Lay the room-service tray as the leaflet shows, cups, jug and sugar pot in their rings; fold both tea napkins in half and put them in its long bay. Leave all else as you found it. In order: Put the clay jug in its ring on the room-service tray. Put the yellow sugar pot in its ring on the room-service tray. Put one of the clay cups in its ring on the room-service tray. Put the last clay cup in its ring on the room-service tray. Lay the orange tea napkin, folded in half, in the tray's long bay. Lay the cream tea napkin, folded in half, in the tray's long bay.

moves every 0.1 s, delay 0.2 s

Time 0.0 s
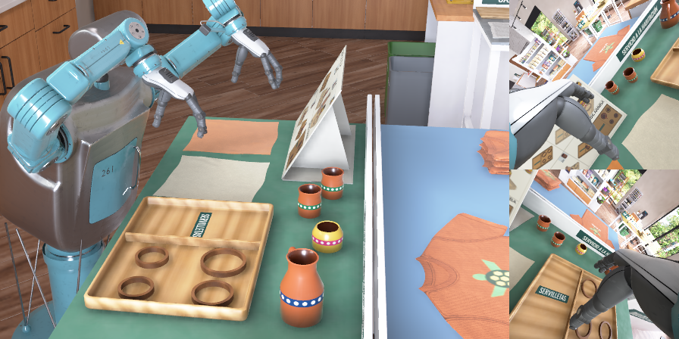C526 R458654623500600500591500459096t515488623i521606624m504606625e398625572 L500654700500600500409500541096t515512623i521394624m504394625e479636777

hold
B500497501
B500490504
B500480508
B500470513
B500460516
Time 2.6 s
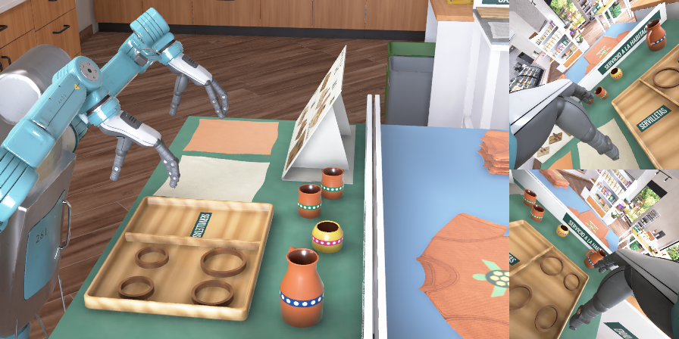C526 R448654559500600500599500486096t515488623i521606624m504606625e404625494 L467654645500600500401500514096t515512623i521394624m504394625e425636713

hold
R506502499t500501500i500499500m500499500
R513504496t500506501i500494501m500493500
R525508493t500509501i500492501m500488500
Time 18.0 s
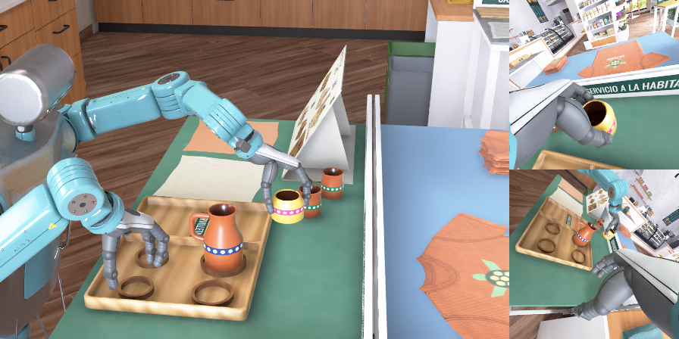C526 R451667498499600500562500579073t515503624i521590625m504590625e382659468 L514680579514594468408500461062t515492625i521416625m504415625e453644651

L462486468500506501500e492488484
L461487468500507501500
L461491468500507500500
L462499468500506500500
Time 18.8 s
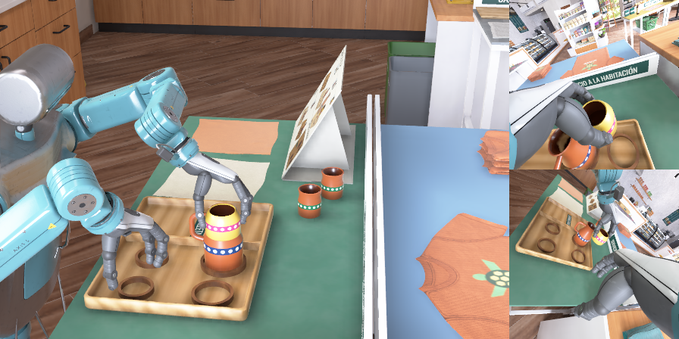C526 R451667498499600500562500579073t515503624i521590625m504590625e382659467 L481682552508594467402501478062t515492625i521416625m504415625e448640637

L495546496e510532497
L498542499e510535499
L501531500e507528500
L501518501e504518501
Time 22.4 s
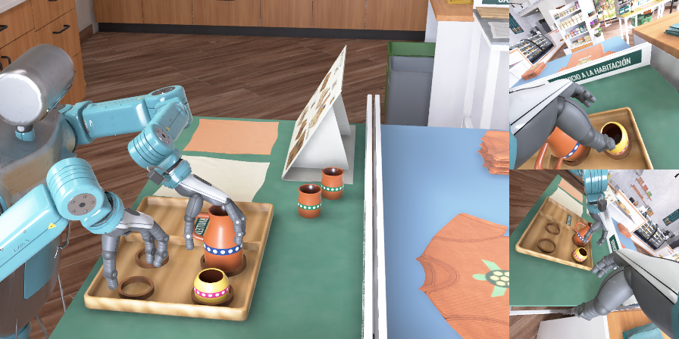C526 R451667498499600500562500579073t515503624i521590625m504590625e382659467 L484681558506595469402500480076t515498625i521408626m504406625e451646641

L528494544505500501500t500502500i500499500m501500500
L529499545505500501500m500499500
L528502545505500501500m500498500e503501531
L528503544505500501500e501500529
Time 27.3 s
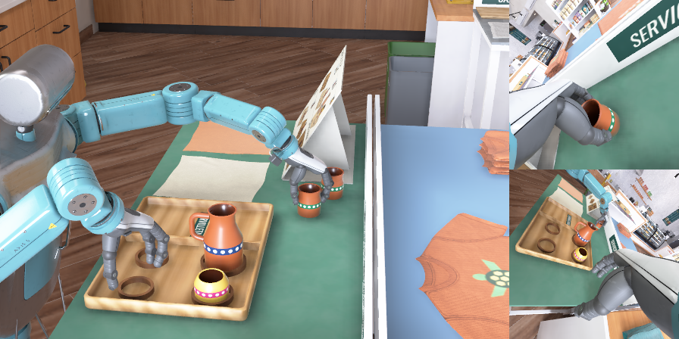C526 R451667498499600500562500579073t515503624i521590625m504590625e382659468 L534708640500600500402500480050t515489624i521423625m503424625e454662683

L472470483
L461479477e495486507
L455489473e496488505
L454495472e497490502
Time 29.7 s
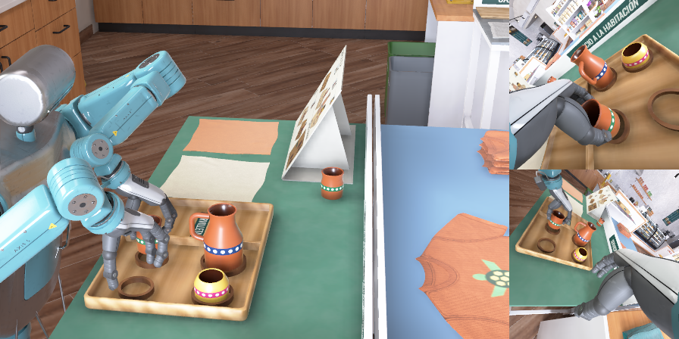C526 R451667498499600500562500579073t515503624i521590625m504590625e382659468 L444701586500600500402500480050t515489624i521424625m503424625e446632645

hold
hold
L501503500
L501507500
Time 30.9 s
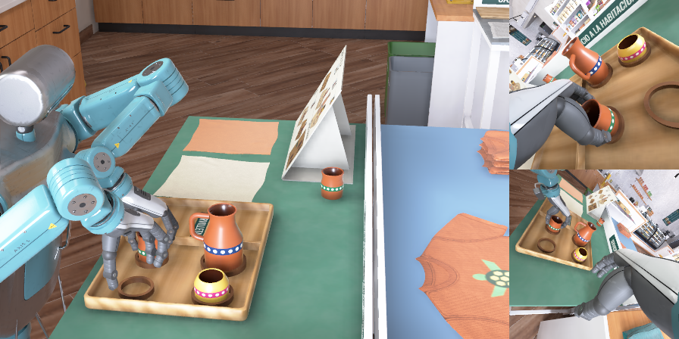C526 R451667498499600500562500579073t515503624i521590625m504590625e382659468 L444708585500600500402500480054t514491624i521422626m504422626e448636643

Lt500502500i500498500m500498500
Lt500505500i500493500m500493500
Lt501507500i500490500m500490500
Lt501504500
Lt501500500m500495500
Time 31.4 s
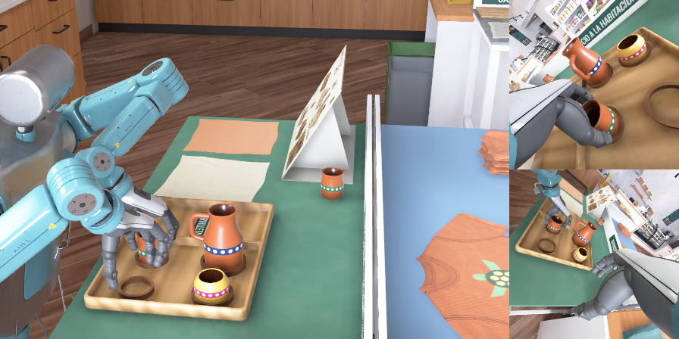C526 R451667498499600500562500579073t515503624i521590625m504590625e382659468 L444707586500600500402500480062t514494625i521417626m504417626e448636643

hold
hold
L500494500
L501485501
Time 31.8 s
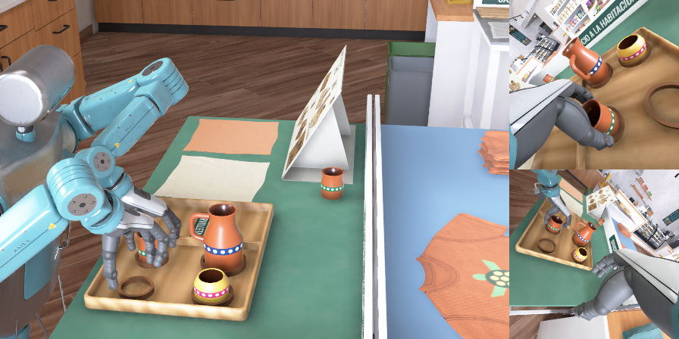C526 R451667498499600500562500579073t515503624i521590625m504590625e382659468 L444707586500600500402500480070t515496625i522411626m504411626e448636643

L504472503
L509462506501502500500t500503500i500496500m500497500
L520463515502505499500e495483531
L531470524504508499500m500497500
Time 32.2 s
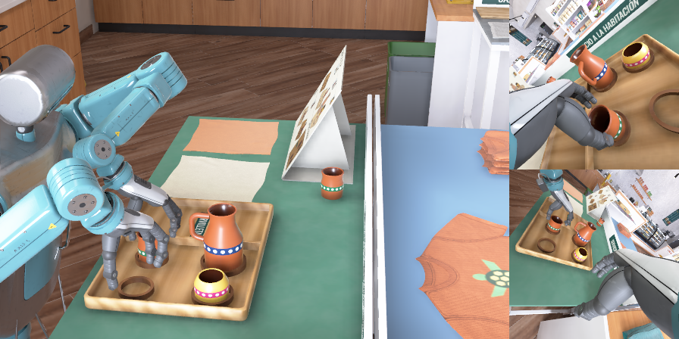C526 R451667498499600500562500579073t515503624i521590625m504590625e382659468 L446697587500600500402500481072t515497625i522410626m504410626e446631648

L539481529504509499500
L543492531504510499500
L545499532504510499500
L544502533505510499500
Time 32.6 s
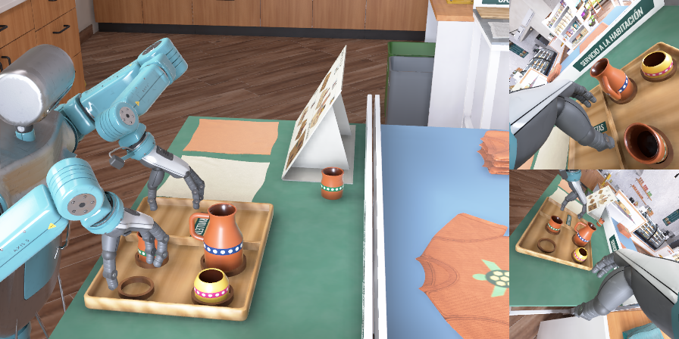C526 R451667498499600500562500579073t515503624i521590625m504590625e382659467 L462688598502600505400502493077t515499625i522407626m504407626e447630666

L544503533505511499500e498513538
L544504532504511498500e496513536
L544503532504511498500e495513532
L544504533505510499500e495513528
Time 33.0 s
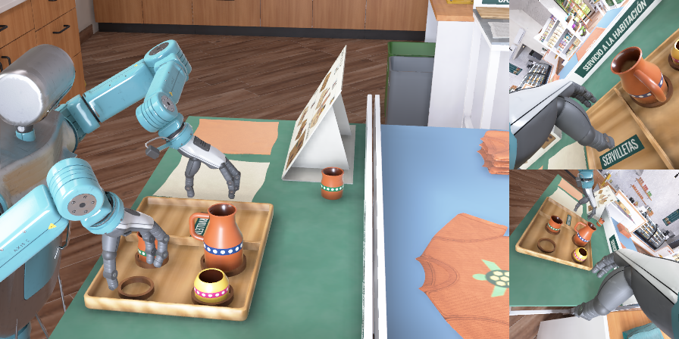C526 R451667498499600500562500579073t515503624i521590625m504590625e382659468 L481689612504599511400503509077t515499625i522407626m504407626e446636683

L544503533504510499500
L544503532504511498500
L544504532504511498500
L544504532505510498500
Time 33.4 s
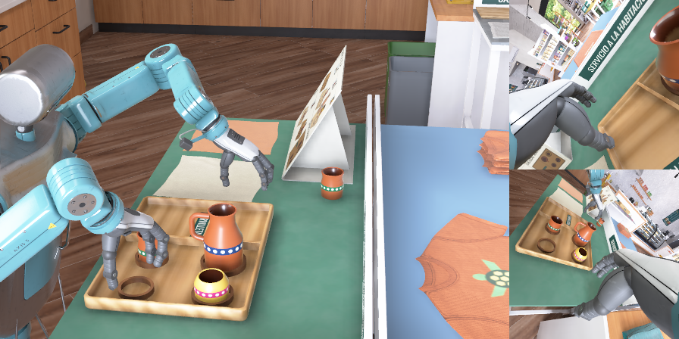C526 R451667498500600500562500579073t515503624i521590625m504590625e382659467 L499690627508598516403504525077t515499625i522407626m504407626e444642693

L544503532505510499500
L544503533504511499500e502509503
L544503533504511498500e502507501
L543503533504511498500
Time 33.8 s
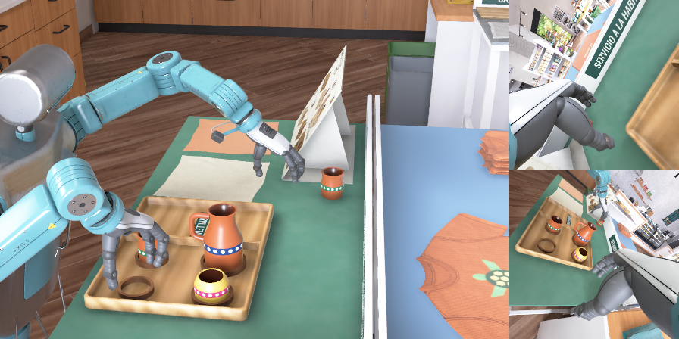C526 R451667498499600500562500579073t515503624i521590625m504590625e382659467 L521692642512597521409503541077t515499625i522407626m504407626e444647697

L543504532505511498500
L544504531505510498500
L542503530504510498500
L537502528504509499500
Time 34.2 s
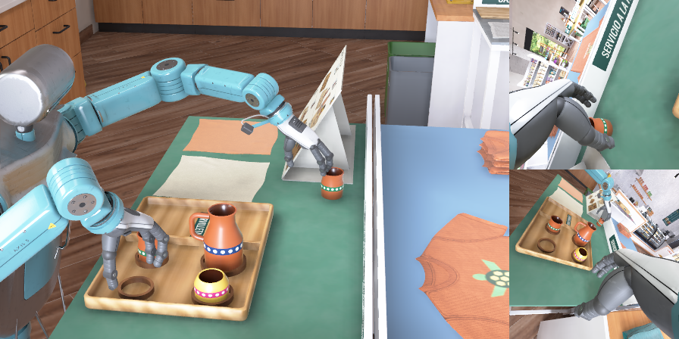C526 R451667498499600500562500579073t515503624i521590625m504590625e382659467 L537693654517595525415501553077t515499625i522407626m504407626e448652693

L527501521503506499500
L516501512502504499500
L508500506
L503500503
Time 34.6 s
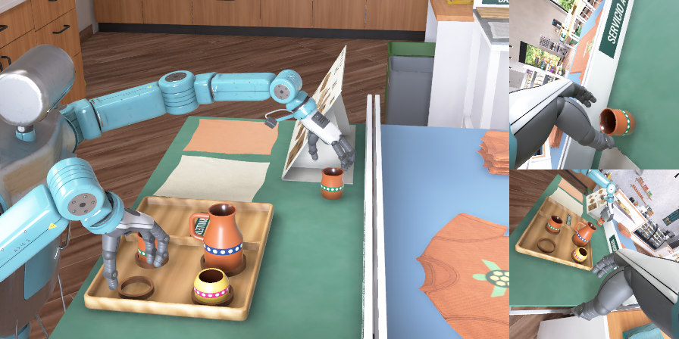C526 R451667498499600500562500579073t515503624i521590625m504590625e382659467 L549694663520594526421500561077t515499625i522407626m504407626e453656683

L501500501
hold
hold
L501504500
L501509500t500498500i500502500m500503500
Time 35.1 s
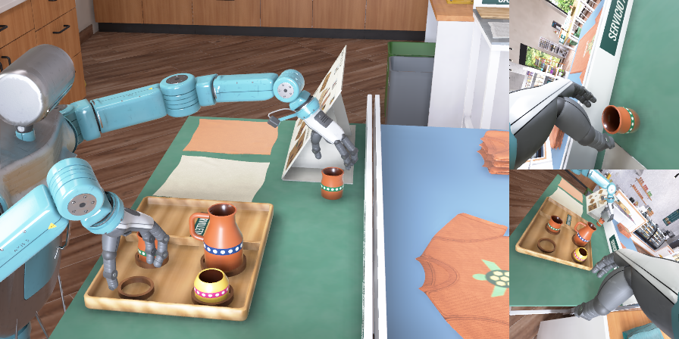C526 R451667498499600500562500579073t515503624i521590625m504590625e382659468 L550694664521594527421500561077t515499625i522407626m504407626e453657682

L501518500t500496500i500504500m500505500
L500524501t500496500
L500526501t500496500i500504500m500505500
L500524500t500496500i500504500m500505500
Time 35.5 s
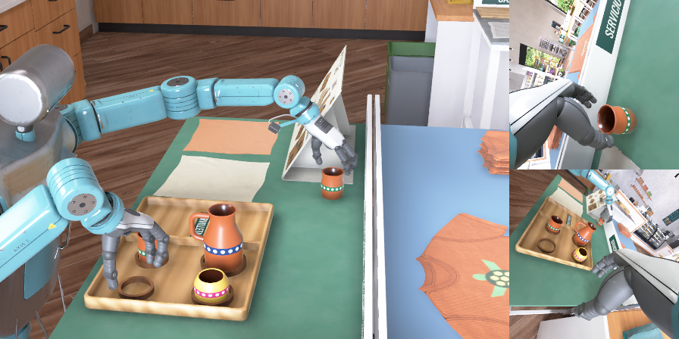C526 R451667498499600500562500579073t515503624i521590625m504590625e382659467 L550701664521594527421500561070t515496625i522411626m504411626e453660683

L500518500t500496500i500504500m500505500
L500512500t500496500i500504500m500505500
L500506500t500496500i500504500m500505500
Lt500496500i500504500m500505500
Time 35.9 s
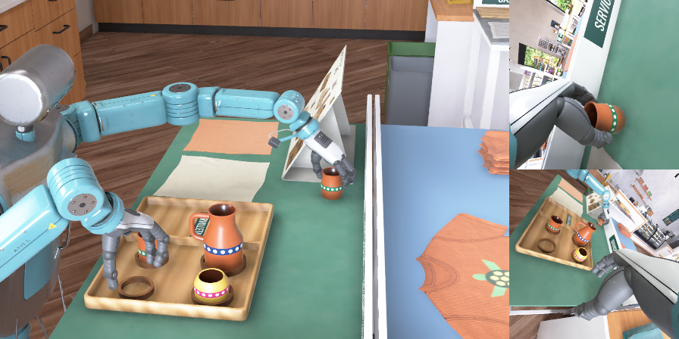C526 R451667498499600500562500579073t515503624i521590625m504590625e382659467 L550709664521594527421500561060t515491625i521415626m504417626e453664685

Lt500501500i500505500m500505500
Li500505500m500506500
Li500505500m500500499
Li500505500
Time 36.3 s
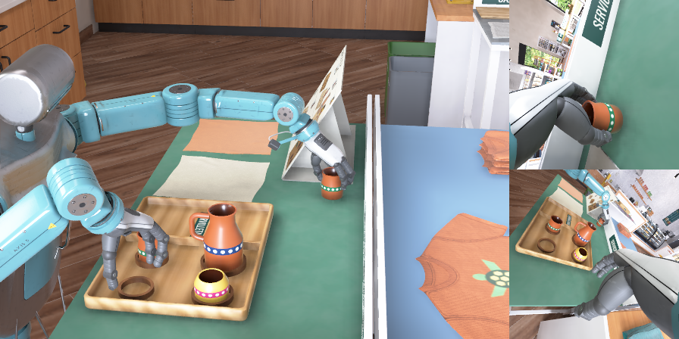C526 R451667498499600500562500579073t515503624i521590625m504590625e382659467 L550709664521594527421500561055t515491625i521421626m504423626e453664685

Lt500495500i500503499m500503499
Lt501485499i499508498m500507499
Lt502476497i499513497m500509498
Lt502474496i499515497m500508498
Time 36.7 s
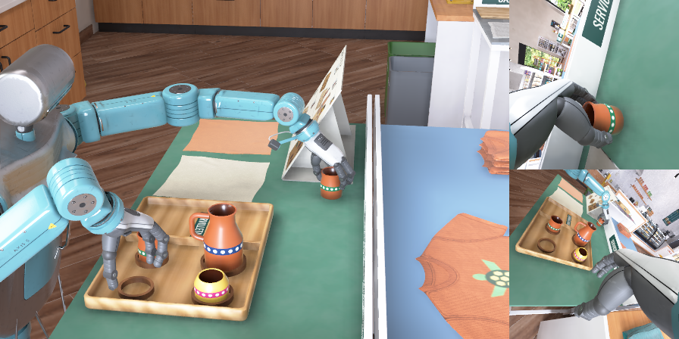C526 R451667498499600500562500579073t515503624i521590625m504590625e382659467 L550709664521594527421500561052t515491624i521423625m504424625e453664685

L500499500t501474496i499516497m501509498
L500493500m501510498
L499485499500501500500e499489500
L494472494500503499500
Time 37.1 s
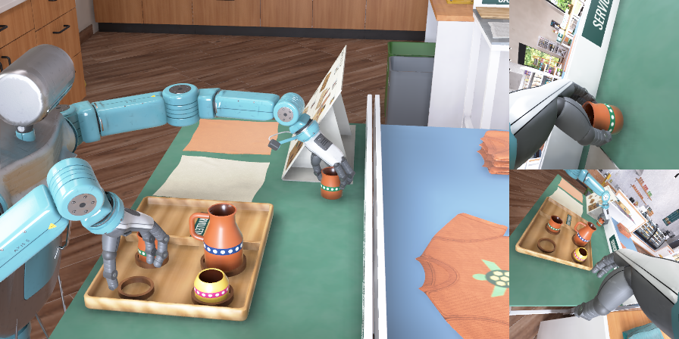C526 R451667498499600500562500579073t515503624i521590625m504590625e382659467 L550708664521594527421500562051t515490624i521424625m504425625e453664685

L487463487500507500500
L477463479500511500500
L468469471500515500500
L463476467500518500500
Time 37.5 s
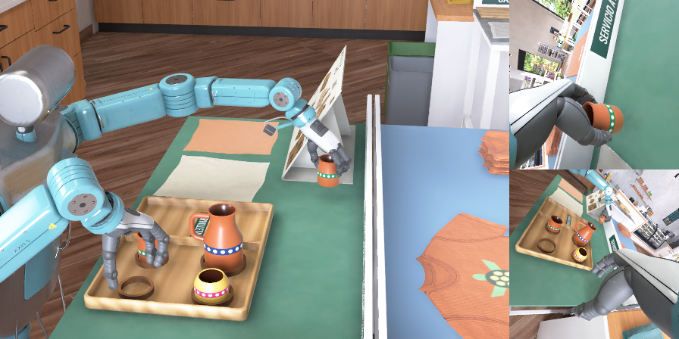C526 R451667498499600500562500579073t515503624i521590625m504590625e382659467 L543694657525594524429500571051t515490624i521424625m504425625e451657689

L461481464500519501500
L461484463500519501500e490490512
L460485463500519500500
L460485463500520500500
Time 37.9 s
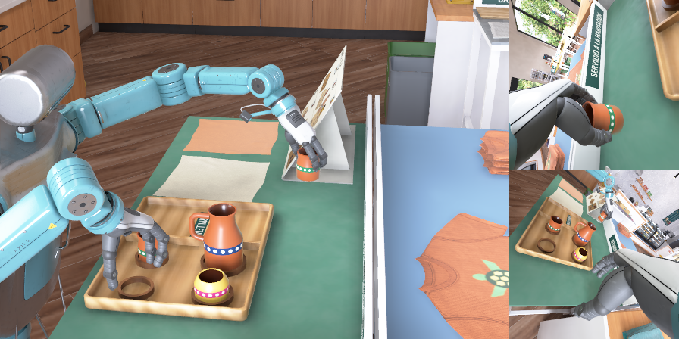C526 R451667498499600500562500579073t515503624i521590625m504590625e382659468 L527685642531594517451500587051t515490624i521424625m504425625e446652696

L460487463499520501500
L461486462499520501500
L461485463500520501500
L461485463500520501500e502491492
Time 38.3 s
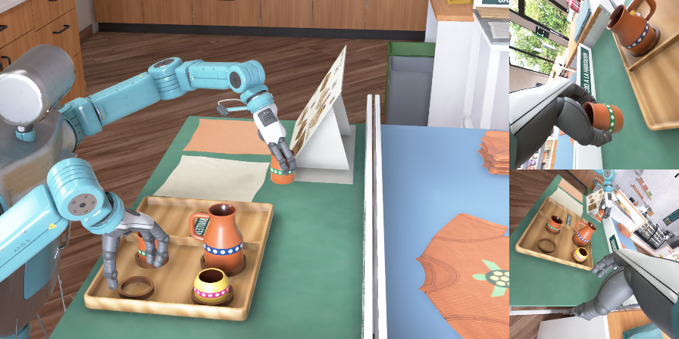C526 R451667498499600500562500579073t515503624i521590625m504590625e382659467 L513680628534594509474500597051t515490624i521424625m504425625e445651698

L461486463500519501500
L461486463500519500500
L461485463500519500500
L461485463500519501500
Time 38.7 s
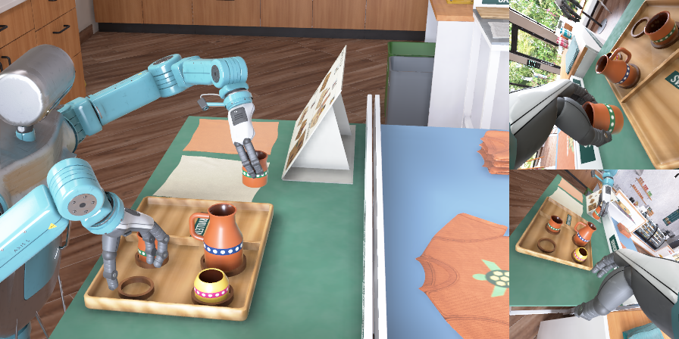C526 R451667498499600500562500579073t515503624i521590625m504590625e382659468 L494673610535594498506500600051t515490624i521424625m504425625e446647694

L461485463499520501500e506493481
L461486464499520500500e506491478
L462486464500519500500
L462486463500519500500
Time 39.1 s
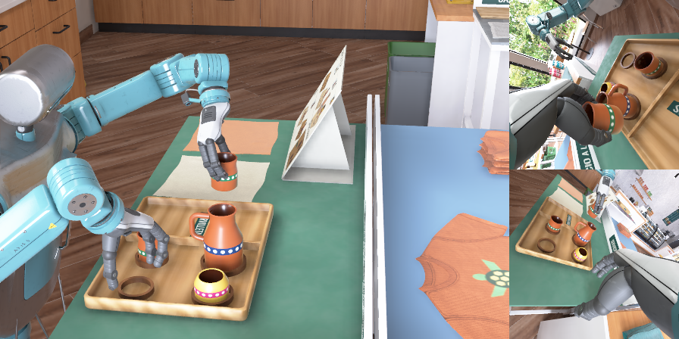C526 R451667498499600500562500579073t515503624i521590625m504590625e382659468 L479668596533594489531500595051t515490624i521424625m504425625e449644685

L462485463500519500500
L462485464500519501500e504491466
L462486464500519501500e502491464
L462489463500520500500e501493461
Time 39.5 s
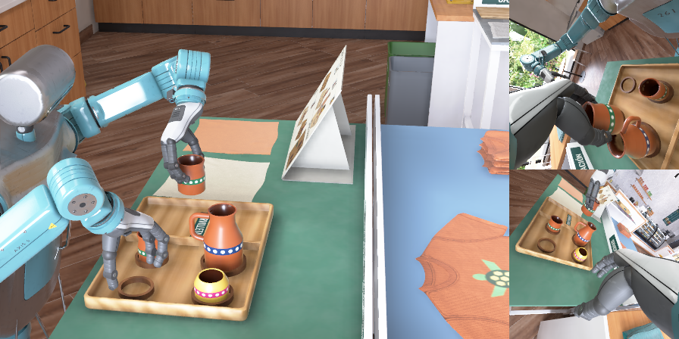C526 R451667498499600500562500579073t515503624i521590625m504590625e382659467 L463662580528594481556500583051t515490624i521424625m504425625e451641672

L462494463500520500500e501496460
L464507465499518500500
L468521468499516500500
L476536477500512500500
